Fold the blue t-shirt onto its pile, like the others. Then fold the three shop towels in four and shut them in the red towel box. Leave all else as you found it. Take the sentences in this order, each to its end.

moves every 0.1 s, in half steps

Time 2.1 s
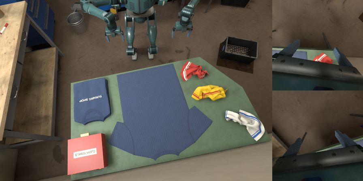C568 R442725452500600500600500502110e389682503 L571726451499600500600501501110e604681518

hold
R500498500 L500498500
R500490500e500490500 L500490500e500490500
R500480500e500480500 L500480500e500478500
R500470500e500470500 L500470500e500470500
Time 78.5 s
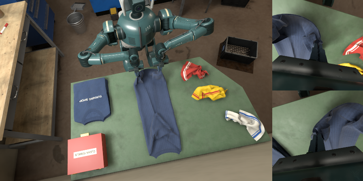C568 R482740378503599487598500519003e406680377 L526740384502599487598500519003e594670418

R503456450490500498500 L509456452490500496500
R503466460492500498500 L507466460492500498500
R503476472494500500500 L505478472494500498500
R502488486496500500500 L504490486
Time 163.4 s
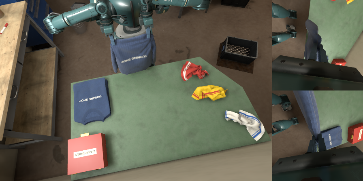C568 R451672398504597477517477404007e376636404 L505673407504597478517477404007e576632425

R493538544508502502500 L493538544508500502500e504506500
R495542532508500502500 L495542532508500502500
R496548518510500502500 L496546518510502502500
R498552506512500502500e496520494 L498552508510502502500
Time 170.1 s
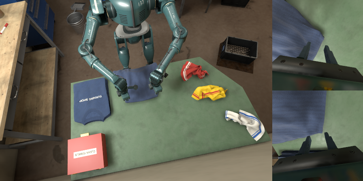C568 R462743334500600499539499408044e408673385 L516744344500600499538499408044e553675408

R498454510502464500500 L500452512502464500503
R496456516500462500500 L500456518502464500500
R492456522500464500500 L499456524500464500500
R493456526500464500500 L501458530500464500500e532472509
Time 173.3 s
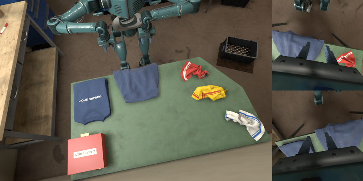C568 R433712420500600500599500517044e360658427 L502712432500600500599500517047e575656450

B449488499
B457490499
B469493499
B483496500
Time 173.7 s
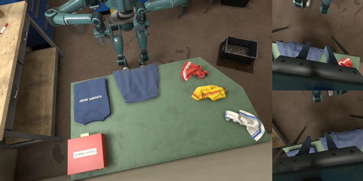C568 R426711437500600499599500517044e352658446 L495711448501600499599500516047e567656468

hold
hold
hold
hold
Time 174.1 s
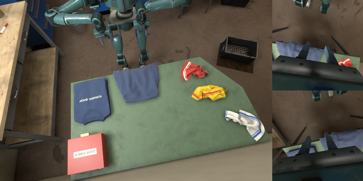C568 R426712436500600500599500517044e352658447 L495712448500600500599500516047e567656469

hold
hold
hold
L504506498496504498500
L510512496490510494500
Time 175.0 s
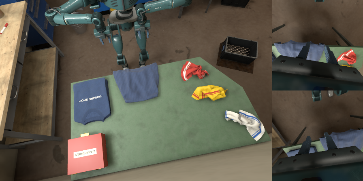C568 R426712436500600500599500517044e352658447 L499717446508599487600493503047e568657470

L520528490478524486500
L518528488478524486500
L516528488478524486500
L516528490478524486500
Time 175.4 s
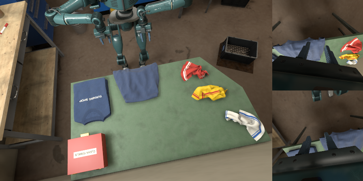C568 R426712436500600500599500517044e351658447 L503724443514593465597480484047e569660471

L514528490478524486500
L514528488478524486500
L512528488478522486500e502510500
L510528488478524486500
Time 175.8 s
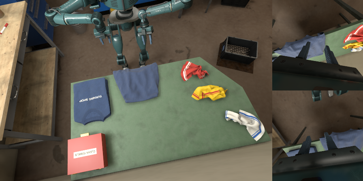C568 R426712436500600500599500517044e351658447 L506731441516584448590466472047e570663471

L510526488478524486500
L510526488478522486500
L508526488478520482500
L508528490480518478500
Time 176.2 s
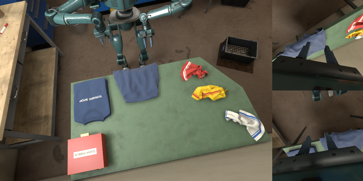C568 R426712436500600500599500517044e351658447 L508736439514573434581453465047e570668471

L508526490479514476500e486538488
L510526488479512474500e488550494
L510526490479510472500e484556496
L508526490479510472500e484554498
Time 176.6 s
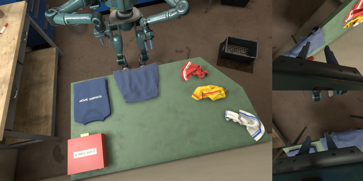C568 R426712436500600500599500517044e351658447 L511743436520557420564431466047e566678470

L508528490481510472500e484552502
L508526490481508472500e486550504
L508526490479508472500e486550508
L506526492479510472500e488548510
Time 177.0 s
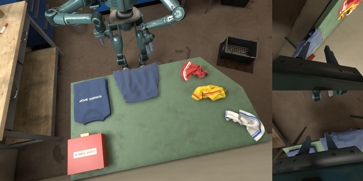C568 R426712436500600500599500517044e351658447 L512749434524539411544414474047e563689471

L506526492481510472500e488544512
L506528492481510472500e488542514
L504528492479510472500e486542514
L502528492479510472500e486542516
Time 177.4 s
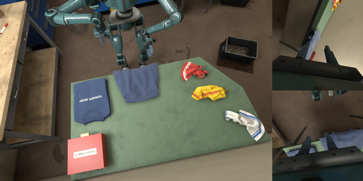C568 R426712436500600500599500517044e351658447 L513754433523523405526405484047e560699474

L500526492481510472500e488540518
L500526492481510474500e488536518
L500520494486508480500e490528514
L500514496490504486500e492518508
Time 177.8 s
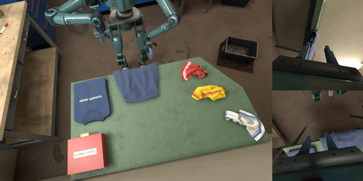C568 R426712436500600500599500517044e351658447 L514760431518503402503400498047e558707477

L500506498496502492500e496510506
L500502500
hold
hold
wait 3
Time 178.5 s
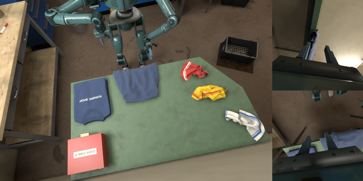C568 R426712436500600500599500517044e351658447 L514761431517500401500400500047e557708478

L502500498
hold
hold
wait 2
R506504500502502498500
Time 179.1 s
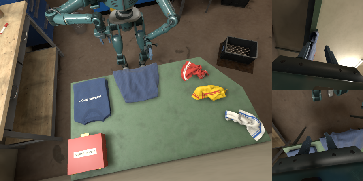C568 R426712436500600500599500517044e351658447 L514761430517500402500400500047e557708478

R516508502504506492500
R526512503506512488500
R536516505508518482500
R548522507510522478500
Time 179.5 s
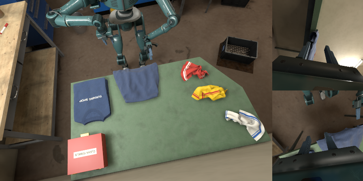C568 R433715437512599504599488506044e352660446 L514761430517500402500400500047e557708478

R558524509513526474500
R568524508519530470500
R574522508523536465500
R580520508527542461500
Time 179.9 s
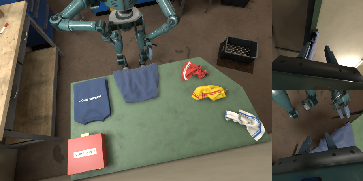C568 R448720439537592513592467478044e354667444 L514761430517500402500400500047e557708478

R584518506533548459500e506554502
R586514504539552459500e506560504
R586508498543556457500e510558506
R584504490549558457500e506562510
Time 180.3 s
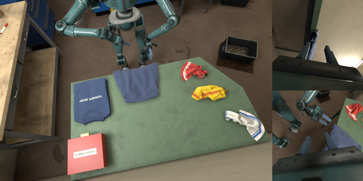C568 R468722439569570517561457433044e356679445 L514761430517500401500400500047e557708478

R576502482555560455500e506566516
R567500474559562455500e504568522
R555500465563564453500
R541504457567564452500
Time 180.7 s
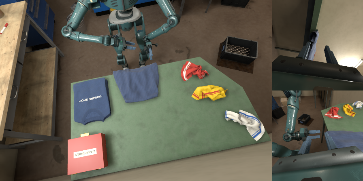C568 R480722434591541506516479403044e357694449 L514761430517500402500400500047e557708478

R523510449567562452500e505566538
R507514444567562450500e503566544
R489524442567562450500e503564548
R471534445565560451500e503558550
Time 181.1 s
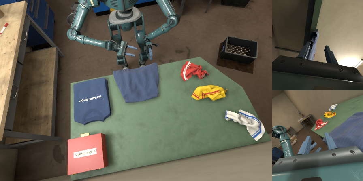C568 R482726420595507469469540414044e359708458 L514761430517500401500400500047e557708478

R455544449561558451500e501552554
R441550455555556451500e501548556
R431556464549556451500e501544556
R423560474543554453500
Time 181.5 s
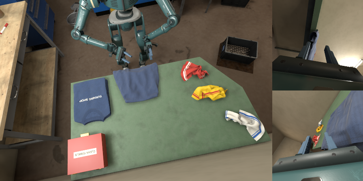C568 R468738411574495433464582455044e359718470 L514761430517500401500400500047e557708478

R418562486539550457500
R416558496533548461500
R416556506527544463500
R420554514521540468500e501516544
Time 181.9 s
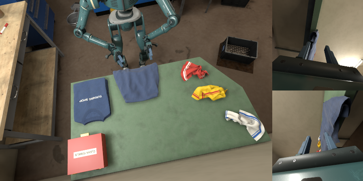C568 R452749410549496413479596484044e359725482 L514761430517500401500400500047e557708478

R426548516515536474500e501512536
R436540519512532478500e501512534
R444532521510528482500
R456524519508522486500 L500500500
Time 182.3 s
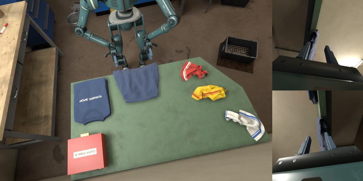C568 R436759415523499403496600498044e359727490 L514761430517500401500400500047e557708478

R466518513504516490500
R480512508502510494500
R492506504
hold
